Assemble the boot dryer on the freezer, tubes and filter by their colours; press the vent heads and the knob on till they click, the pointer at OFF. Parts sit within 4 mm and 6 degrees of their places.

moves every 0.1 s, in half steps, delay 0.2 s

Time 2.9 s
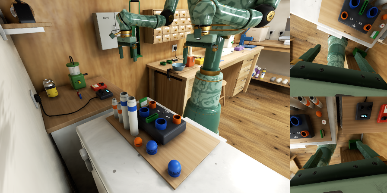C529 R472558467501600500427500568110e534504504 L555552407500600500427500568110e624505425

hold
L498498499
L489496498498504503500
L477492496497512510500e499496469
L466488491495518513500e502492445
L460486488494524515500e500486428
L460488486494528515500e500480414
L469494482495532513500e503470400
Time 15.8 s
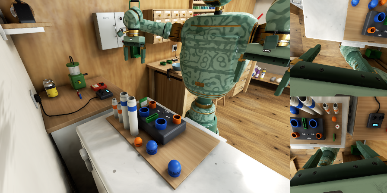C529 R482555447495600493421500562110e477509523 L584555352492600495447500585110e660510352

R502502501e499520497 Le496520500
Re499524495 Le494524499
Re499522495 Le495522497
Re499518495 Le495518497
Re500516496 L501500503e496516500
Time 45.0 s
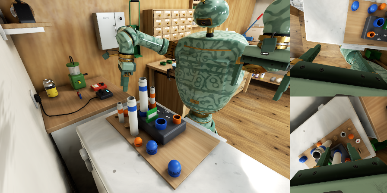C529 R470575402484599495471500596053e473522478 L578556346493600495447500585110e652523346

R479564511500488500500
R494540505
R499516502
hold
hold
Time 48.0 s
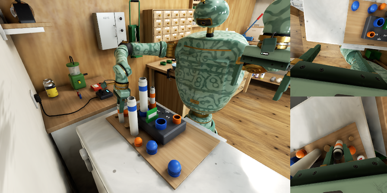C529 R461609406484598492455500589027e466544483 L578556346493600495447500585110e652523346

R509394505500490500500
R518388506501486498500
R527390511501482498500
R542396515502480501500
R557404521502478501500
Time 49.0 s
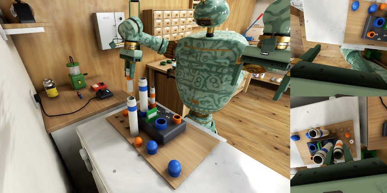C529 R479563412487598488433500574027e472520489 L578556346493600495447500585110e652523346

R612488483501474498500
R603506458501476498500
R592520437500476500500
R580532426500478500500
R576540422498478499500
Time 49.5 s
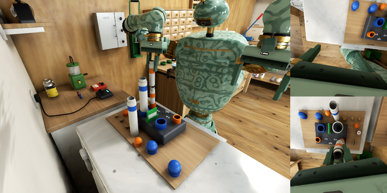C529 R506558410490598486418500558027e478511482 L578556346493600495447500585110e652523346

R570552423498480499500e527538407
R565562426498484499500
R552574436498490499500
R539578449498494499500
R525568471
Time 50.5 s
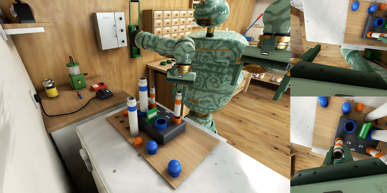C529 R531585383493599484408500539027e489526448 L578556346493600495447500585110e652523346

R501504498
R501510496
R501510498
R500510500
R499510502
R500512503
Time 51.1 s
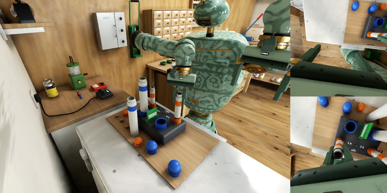C529 R531586383493599484408500539027e489527447 L578556346493600495447500585110e652523346

R502518501
R500526500
R502524501
R502518501
R502514501
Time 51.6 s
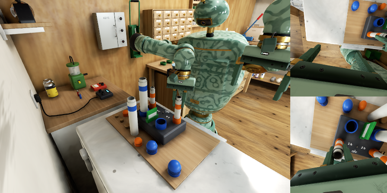C529 R531591383493599485408500539027e488530446 L578556346493600495447500585110e652523346

R500510500
hold
R500502500
hold
hold
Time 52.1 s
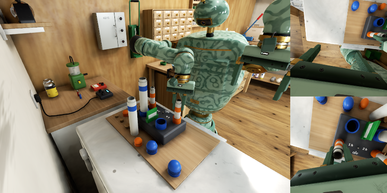C529 R531594383493599484408500539027e488532446 L578556346493600495447500585110e652523346

R500502500500500500526
hold
R500502500
hold
R500486503
R500462500
R497440500
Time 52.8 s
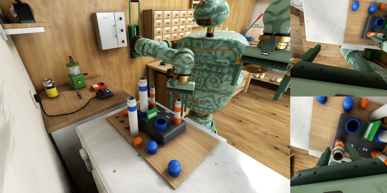C529 R531595383493599484408500539053e488532446 L578556346493600495447500585110e652523346

R494428501500502500500
R473432499500510500500
R442442496500522500500e490474525
R421456494500530500500
R413468491500534500500
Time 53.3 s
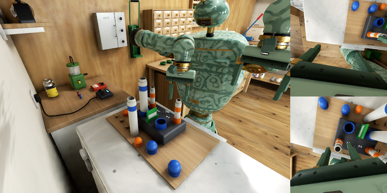C529 R529580382493599484409500542053e489523449 L578556346493600495447500585110e652523346

R416478488500538500500
R419482483499538502500
R420484489499538502500
R417490499499536502500
R411498507500536500500
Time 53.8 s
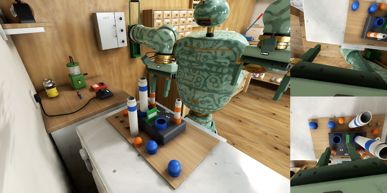C529 R507572379489599487427501568053e486520454 L578556346493600495447500585110e652523346

R406502513500536500500
R417510516502528501500
R436516514500516503500
R463516509499508502500
R484506505
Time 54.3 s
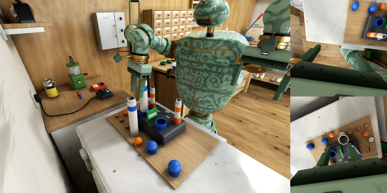C529 R484572381485599492452500588053e483521458 L578556346493600495447500585110e652523346

hold
hold
hold
R503520502
R505542504
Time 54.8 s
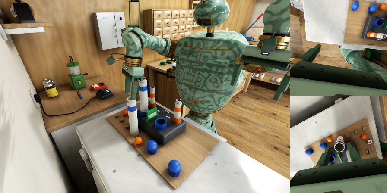C529 R479574382485598492455500589053e481523459 L578556346493600495447500585110e652523346

R502558504
R500558503
R500548500
R502532501
R502516501
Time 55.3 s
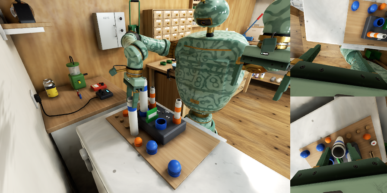C529 R479586383485598492455500589053e479528459 L578556346493600495447500585110e652523346

hold
hold
hold
R502498501500500500460
R502498501500500500460
R500498500500500500460
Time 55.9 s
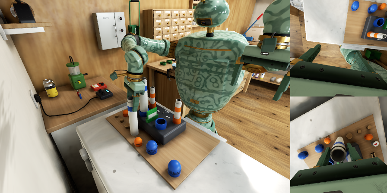C529 R479590383484598492455500589053e478530459 L578556346493600495447500585110e652523346

R500498500500500500490
R502486501500500500490
R502462501500500500490
R508442493500498500500
R519430479500494500500
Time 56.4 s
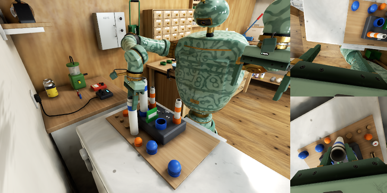C529 R479588383485598492455500589039e479530459 L578556346493600495447500585110e652523346

R533428467500488500500
R549428460500480500500
R564432466499474502500
R577438479499470502500
R585454495500470500500
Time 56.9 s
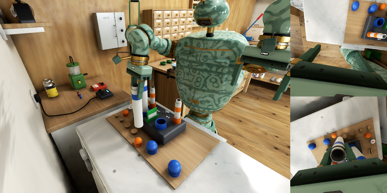C529 R487570375486599491445500584039e486522453 L578556346493600495447500585110e652523346

R591478510500474500500
R579500516500480500500
R555516514501488498500
R530520510
R512512504
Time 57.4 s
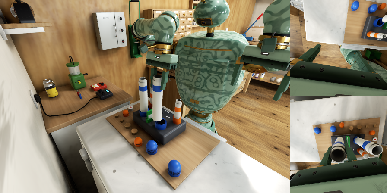C529 R509563375487598487427500569039e492516451 L578556346493600495447500585110e652523346

hold
hold
hold
R501502498
R501506498
R503510500
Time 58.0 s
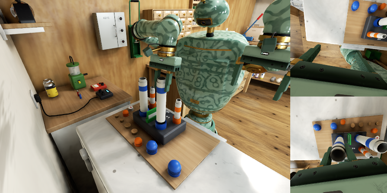C529 R511565376488599488427500568039e492516451 L578556346493600495447500585110e652523346

R502510501
R502510501
R500512500
R500518500
R500524500
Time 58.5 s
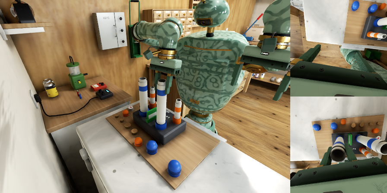C529 R511568376488599488427500568039e491518450 L578556346493600495447500585110e652523346

R500524503
R500520503
R502512501
R502508501
hold
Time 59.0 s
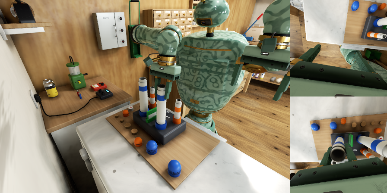C529 R511574376488599488427500568039e490521450 L578556346493600495447500585110e652523346

R500502500
hold
hold
R500502500500500500514
hold
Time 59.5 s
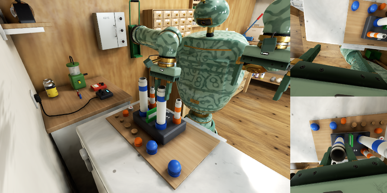C529 R511575376488599488427500568039e490521450 L578556346493600495447500585110e652523346

hold
R502500501
R502494501
R502472501
R500446503
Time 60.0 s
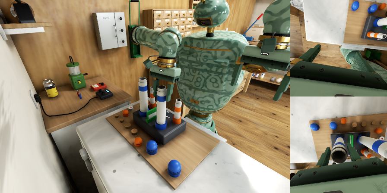C529 R511575376488599488427500568053e490521449 L578556346493600495447500585110e652523346

R498426509
R496420522
R486434550
R476460580
R469486600500500500500
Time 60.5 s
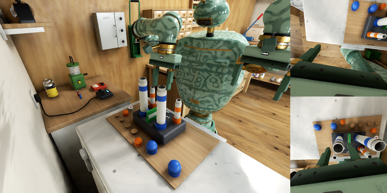C529 R511561378488599487427500568053e492514452 L578556346493600495447500585110e652523346

R468504607
R468522607503506500500
R466534606505514496500
R463548597506520495500
R457562585508524493500e461540576
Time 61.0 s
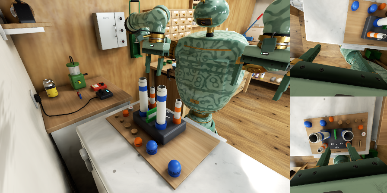C529 R503558402488598487428500569053e480510475 L578556346493600495447500585110e652523346

R445572564506526492500
R435578545506526492500
R425576525506526492500
R420574512506528492500
R422576503505526494500
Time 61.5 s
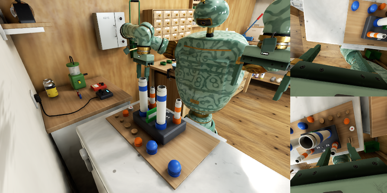C529 R490574421492599494444501583053e471521494 L578556346493600495447500585110e652523346

R427582497505524494500
R438590495504522495500
R452596493501520496500
R466596494500514497500
R478588496
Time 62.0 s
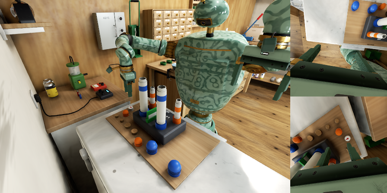C529 R471596422498600500465500593053e466534494 L578556346493600495447500585110e652523346

R490566497500502500500
R498542499
R503518500
R503504500
hold
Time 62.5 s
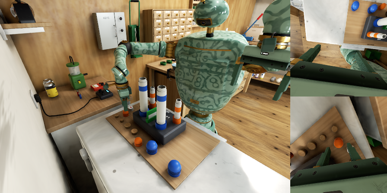C529 R465616421500600501471499596053e465545492 L578556346493600495447500585110e652523346

hold
R500514500
R500530500
R500540500
R500540500
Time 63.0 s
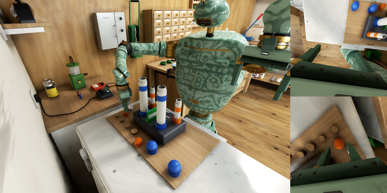C529 R465617421500600500471500596053e465546492 L578556346493600495447500585110e652523346

R500532503
R500522503
R500510500
hold
hold
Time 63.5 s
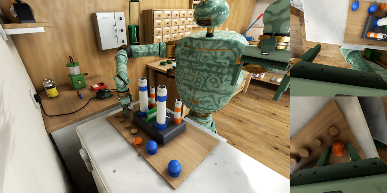C529 R465627421500600500471500596053e465550491 L578556346493600495447500585110e652523346

hold
R502498501500500500460
R502498501500500500460
R502500501500500500460
R499500502
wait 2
R502498501500500500465
hold
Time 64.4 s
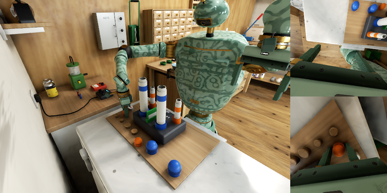C529 R465627421500600500471500596035e465551491 L578556346493600495447500585110e652523346

R502484501
R502460501
R508434503500496500500
R518416506500488500500
R530408513500482500500
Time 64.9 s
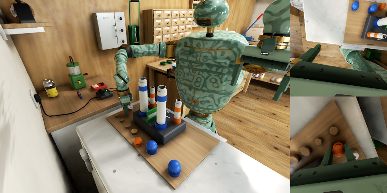C529 R465623421500600500471500596034e465549491 L578556346493600495447500585110e652523346

R542410517500478500500
R550414521500474500500
R556418523501472498500
R556416523503470500500
R553414516503470500500
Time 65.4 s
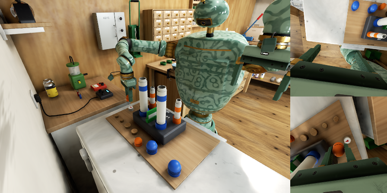C529 R474601425499600499455501590034e466538497 L578556346493600495447500585110e652523346

R558420504501472498500
R567432489501474498500
R576452473500476500500
R581474461500480500500
R571498464501488498500
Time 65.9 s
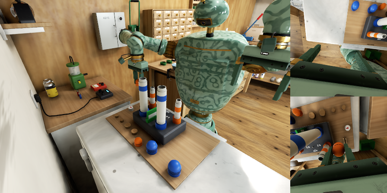C529 R489580427500600500434500575034e469526497 L578556346493600495447500585110e652523346

R552512472
R529516485498498499500
R514508495
hold
hold
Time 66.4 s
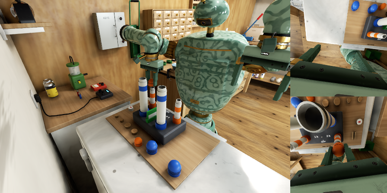C529 R504579419500600500427500568034e472522484 L578556346493600495447500585110e652523346

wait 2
R499500502
hold
R499500502
R500500500
R500500500
hold
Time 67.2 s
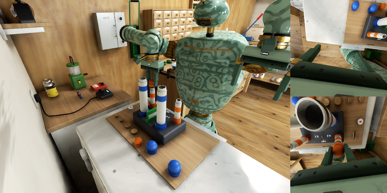C529 R505579419500600500427500568034e472522484 L578556346493600495447500585110e652523346

hold
R500502500
R501506498
R503508500
R502510501
R502510501
R500512500
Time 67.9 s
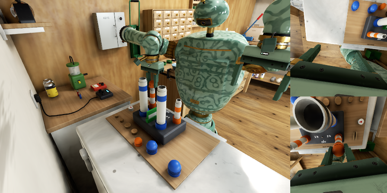C529 R505581419500600500427500568034e472523483 L578556346493600495447500585110e652523346

R500514500
R502516501
R500520503
R499526502
R499530502
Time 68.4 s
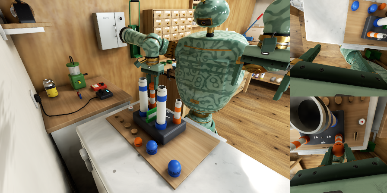C529 R505583418500600499427500568034e471524483 L578556346493600495447500585110e652523346

R499532502
R499528502
R499526502
R499516502
R499506502
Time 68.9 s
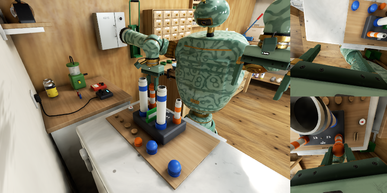C529 R505585418499600499427500568034e471525483 L579556347492600495447500585110e652523346

R500504503
hold
hold
hold
R500504500503500500514
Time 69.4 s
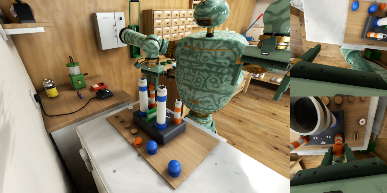C529 R505585418500600499427500568034e471525483 L578556346493600495447500585110e652523346

hold
R500502503500500500500
hold
R502494501
R500474500
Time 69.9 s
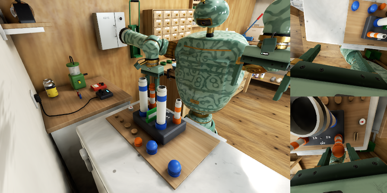C529 R505585419500600500427500568048e471525483 L578556346493600495447500585110e652523346

R499452502
R484438508500506500500
R468440516500514500500
R449464524500520500500
R438492528500524500500
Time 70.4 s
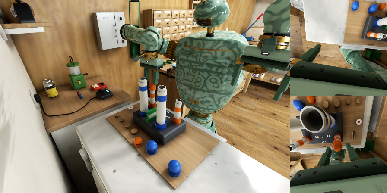C529 R502575420500600500429500570048e472520485 L578556346493600495447500585110e652523346

R436520531500530500500
R436538534500534500500
R440550532502536501500
R444554530502536501500
R452558526500536500500
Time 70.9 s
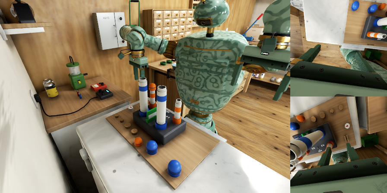C529 R486577427500600499450501586048e470522497 L578556346493600495447500585110e652523346

R460564522500536500500
R468572518500536500500
R473578515499536502500
R479586511499534502500
R483590509500532500500
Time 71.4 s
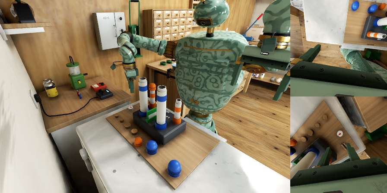C529 R475595433501600500481500598048e467531505 L578556346493600495447500585110e652523346

R491586505500526500500
R495574504499520502500
R499550502
R500528500
hold
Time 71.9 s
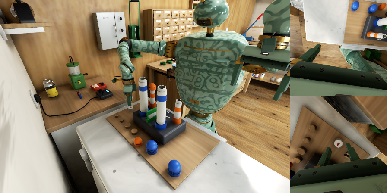C529 R472615435500600500504500600048e465541504 L578556346493600495447500585110e652523346

R502502501500500500500
hold
hold
R500518500
R501538498
R503540500
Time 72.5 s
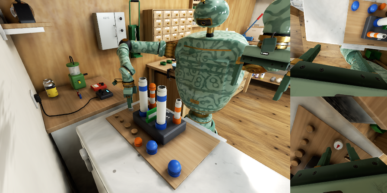C529 R472620435500600500505500600048e465543504 L578556346493600495447500585110e652523346

R502530501
R502516501
hold
hold
R499498502500500500460
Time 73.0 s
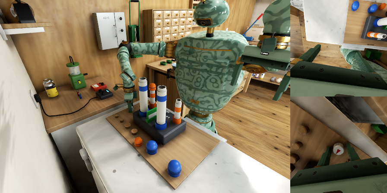C529 R472627435500600500505500600048e465547502 L578556346493600495447500585110e652523346

R499498502500500500460
R500500500500500500460
R502500501500500500490
R502494501500500500490
R500468500500500500490
R501438498
